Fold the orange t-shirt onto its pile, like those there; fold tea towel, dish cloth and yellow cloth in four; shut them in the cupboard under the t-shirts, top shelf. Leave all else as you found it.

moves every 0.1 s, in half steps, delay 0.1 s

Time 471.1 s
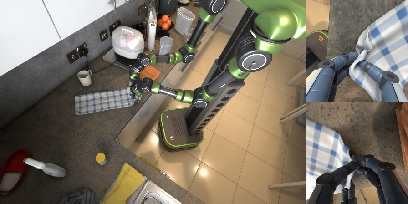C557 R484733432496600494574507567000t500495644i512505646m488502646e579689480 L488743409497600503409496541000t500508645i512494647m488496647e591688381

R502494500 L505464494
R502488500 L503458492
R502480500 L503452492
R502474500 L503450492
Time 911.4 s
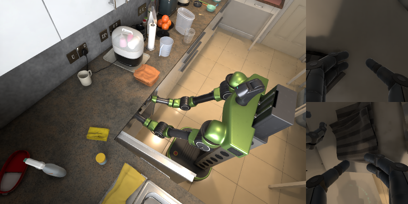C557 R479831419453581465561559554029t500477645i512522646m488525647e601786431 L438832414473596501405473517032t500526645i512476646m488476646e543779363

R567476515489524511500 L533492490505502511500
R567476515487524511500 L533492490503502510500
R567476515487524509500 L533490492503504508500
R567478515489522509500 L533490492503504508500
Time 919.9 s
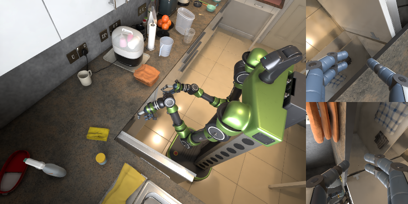C557 R543747436410543497543590502028t500477645i512522646m488522647e681755412 L503739370457590488414456475036t500527645i512474646m488474647e587756338

R502452500e500450500 L502450498e500450500
R502456498e502450498 L502456498e502450498
R502464498e502452498 L500464498e507454495
R502474498e502464500 L500474500e505466494
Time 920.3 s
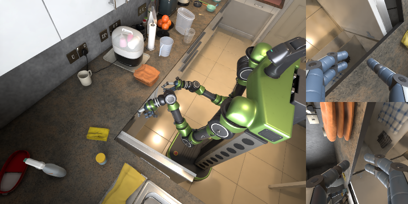C557 R543738436410543497543590502028t500477645i512522646m488522647e681746412 L503730370457590488414456475036t500527645i512474646m488474647e587748338

hold
hold
L502498498
hold
hold
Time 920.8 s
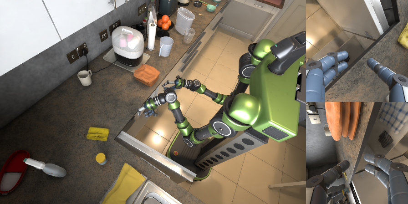C557 R543735436410543497543590502028t500477645i512522646m488522647e682742411 L503727370457590488414456475036t500527645i512474646m488474647e588743337

L492496495500494498500
L479494492500486496500
L459490485503476492500
R500498500 L446488482503470490500
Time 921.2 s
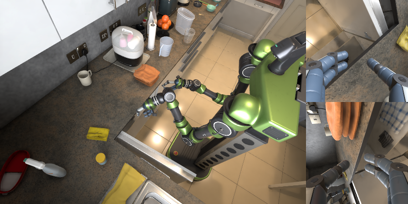C557 R543735436410543497543590502028t500477645i512522646m488522647e682742411 L500727369459590486415457471036t500527645i512474646m488474647e586743339

L436488477505466490500
L434488477505464490500
L434488477507464491500
L434488477507464489500
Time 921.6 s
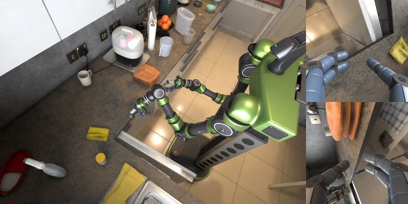C557 R543735436410543497543590502028t500477645i512522646m488522647e682742412 L489725365469593481420464452036t500527645i512474646m488474647e573739346

L432490474507464489500
L429490472507464491500
L425492472507464493500
L421492471509464493500
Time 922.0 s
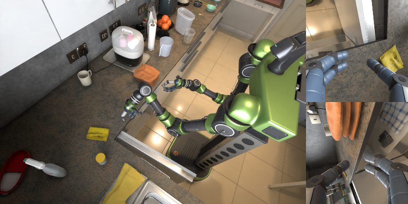C557 R543735436410543497543590502028t500477645i512522646m488522647e682742412 L477724361480596480431471434036t500527645i512474646m488474647e559732350

L421494471509464495500
L419496469508466497500
L419498469508466501500
L419498469510466503500
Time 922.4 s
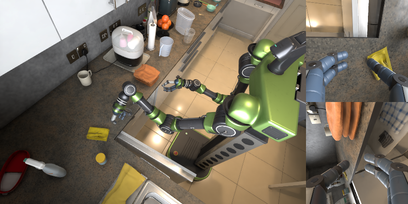C557 R543735436410543497543590502028t500477645i512522646m488522647e682742412 L462724355488597481446477419036t500527645i512474646m488474647e545723351

L421500469513466506500
L425500470515466508500
L429502470517466508500
L435502473517466508500
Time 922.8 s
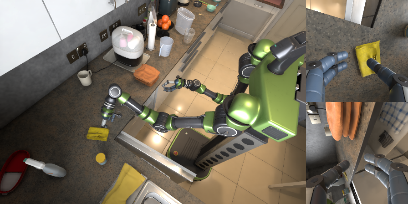C557 R543735436410543497543590502028t500477645i512522646m488522647e682742411 L448724350489598486465483408036t500527645i512474646m488474647e534713349

L438504475514468504500
L446502480510472497500
L459502485504478486500
L473500491498486478500
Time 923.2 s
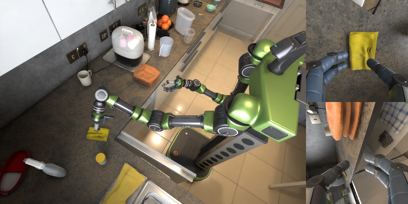C557 R543735436410543497543590502028t500477645i512522646m488522647e682742411 L436725346491599492484491402036t500527645i512474646m488474647e524703347

L483498494496490477500
L487498494500490486500
L489498495502490498500
L492498495505492507500
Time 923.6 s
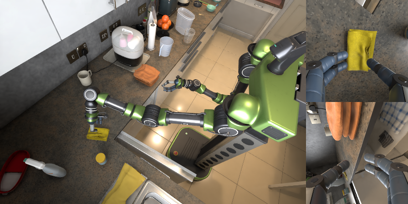C557 R543735436410543497543590502028t500477645i512522646m488522647e682742411 L433726345503600491490491401036t500527645i512474646m488474647e516688347

L496498496503496508500
L500498498
hold
hold
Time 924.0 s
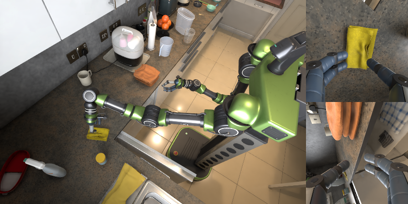C557 R543735436410543497543590502028t500477645i512522646m488522647e682742411 L432726344500600493493493401036t500527645i512474646m488474647e515688346

hold
hold
L504496500
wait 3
L504502502
L504510504502500500500
L503520508
L501528510502502500500
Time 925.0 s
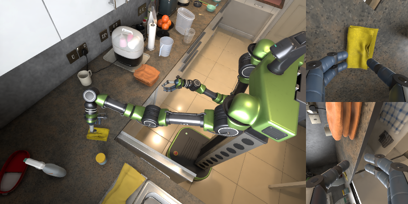C557 R543735436410543497543590502028t500477645i512522646m488522647e682742411 L432726345500600493493493400036t500527645i512474646m488474647e516688346

L501532512
L503534512502504500500
L503534510
L503536508
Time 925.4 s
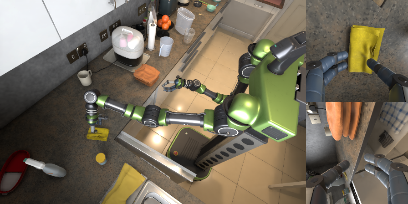C557 R543735436410543497543590502028t500477645i512522646m488522647e682742411 L431732347500600494492494401036t500527645i512474646m488474647e516689347

L504536504502500500500
L502536502
L502528500
L504520500
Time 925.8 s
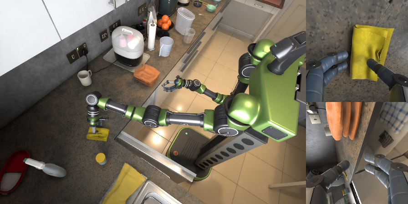C557 R543735436410543497543590502028t500477645i512522646m488522647e682742411 L431739348500600495491495401036t500527645i512474646m488474647e517690347

L504510500
hold
hold
hold
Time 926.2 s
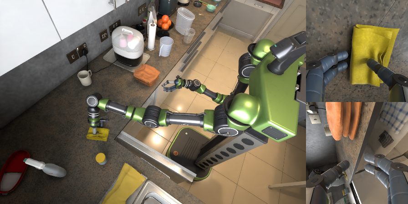C557 R543735436410543497543590502028t500477645i512522646m488522647e682742411 L431742348500600495491495400036t500527645i512474646m488474647e517691347

L502498500
L502500500
L504502500
L504502500
L504502500
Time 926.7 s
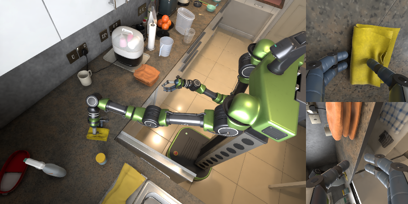C557 R543735436410543497543590502028t500477645i512522646m488522647e682742411 L431743348500600495491495400036t500527645i512474646m488474647e517690347

L502502500
hold
L504502498
hold
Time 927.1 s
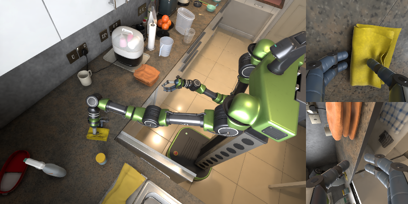C557 R543735436410543497543590502028t500477645i512522646m488522647e682742411 L431743348500600495491495401036t500527645i512474646m488474646e517690347

L504502498
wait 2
L504504498
L504506498502500500500t500499500
L502506498506500501500i500499501m500499501
hold
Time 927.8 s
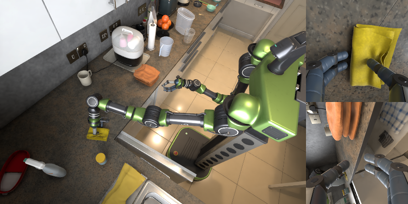C557 R543735436410543497543590502028t500477645i512522646m488522647e682742411 L431743348499600496491495400036t500527645i512474646m488474646e517691347

L502506498506502499500
hold
Lt500500501
L504506500500500500500
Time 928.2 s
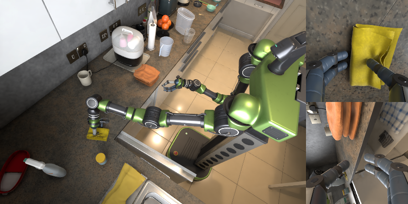C557 R543735436410543497543590502028t500477645i512522646m488522647e682742411 L431743347500600499491499400036t500527645i512474647m488474647e517691346

hold
hold
hold
Lt500495500i500506499m500506499
L502506498
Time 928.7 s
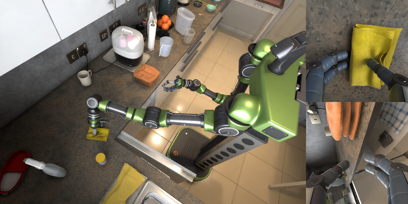C557 R543735436410543497543590502028t500477645i512522646m488522647e682742412 L431743347499600498491498400036t500527646i512474647m488474647e517691346

L502504496t500495500i500506500m500506500
L502504496t500495500i500505500m500505500
L502504496t500495500i500505500m500505500
L502506496t500495500i500505500m500505500
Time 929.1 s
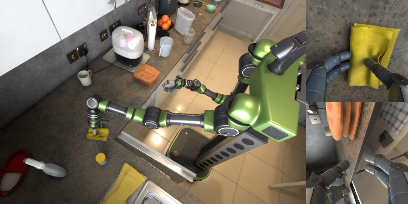C557 R543735436410543497543590502028t500477645i512522646m488522647e682742412 L431743347499600498491498400025t500522645i512480647m488480647e517691346

L505504494t500495500i500505500m500505500
L505504494t500496500i500505500m500505500
L503506494t500496500i500505500m500506500
L503506494t500496501i500505500m500506500
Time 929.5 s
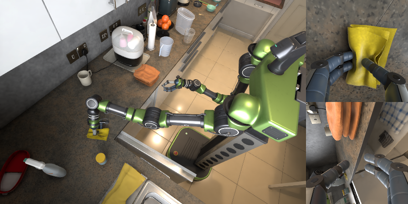C557 R543735436410543497543590502028t500477645i512522646m488522647e682742411 L431743346499600498491498400014t500516645i512485647m488485647e517692345

Lt500496501i500505500m500506500
L503506494t500496501i500506500m500506500
L503506494t500499500i500506500m500506500
L503506494i500506499m500507499
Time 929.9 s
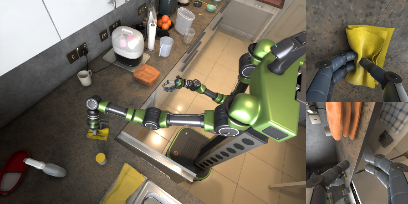C557 R543735436410543497543590502028t500477645i512522646m488522647e682742411 L431743345499600498491498400005t500513646i512490647m488491647e517692345

L503506494i500507499m500508499
L503506492i500507499
Lt500499500i500502499m500503499
Lt500487495i500510495m500511495
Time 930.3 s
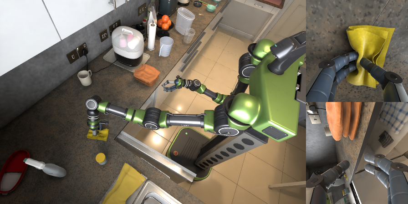C557 R543735436410543497543590502028t500477645i512522646m488522647e682742412 L431743345499600498491498400002t500514646i512494648m488495648e517692344

Lt500476488i500518490m500519489
Lt500470482i500524486m500525485
Lt500471483m500524486
Lt500472484i500523487
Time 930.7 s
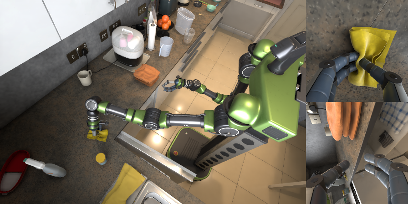C557 R543735436410543497543590502028t500477645i512522646m488522647e682742411 L431743344499600499491499400000t500511645i512495647m488496647e517692344

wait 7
L504500498498500500500
L502494498496500500500
L502484496492502501500
L502472496490504501500
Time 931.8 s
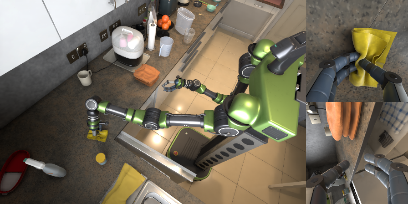C557 R543735436410543497543590502028t500477645i512522646m488522647e682742411 L431743344500600497491497400000t500511645i512496646m488496647e517692344

L504466496488504501500
L504464496488502501500
L504464498486502502500
L502466498486504502500
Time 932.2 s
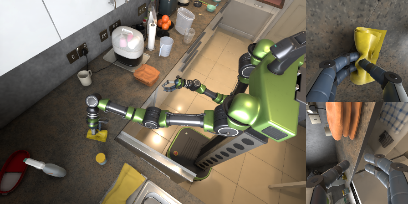C557 R543735436410543497543590502028t500477645i512522646m488522647e682742411 L431737343499599490489490401000t500511645i512496646m488496647e517692346

L502472498488504501500
L502480498492502499500
L502486498
hold
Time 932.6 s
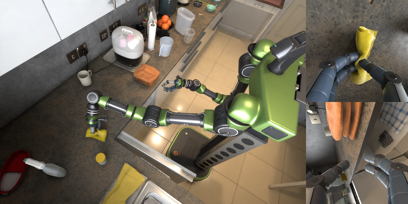C557 R543735436410543497543590502028t500477645i512522646m488522647e682742411 L431733343498599484487483402000t500511645i512496646m488496647e517691347

hold
L504498500
hold
L504498500498500502500
L504490500496504502500
L508482503492508503500
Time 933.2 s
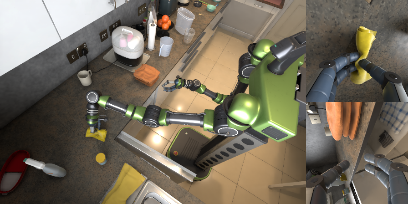C557 R543735436410543497543590502028t500477645i512522646m488522647e682742411 L431733343498599483487483402000t500511645i512496646m488496647e517691348

L513468506485514504500
L521460510481518508500
L530458515479524508500
L538462518481528506500
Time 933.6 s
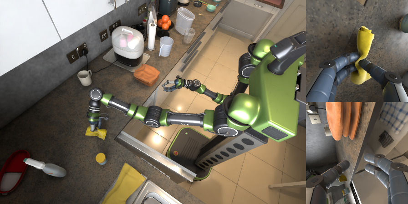C557 R543735436410543497543590502028t500477645i512522646m488522647e682742411 L432728343494597476481475405000t500511645i512496646m488497647e520696349

L546470519486532502500
L550480518488534501500
L555488516492536503500
L555492514491536505500
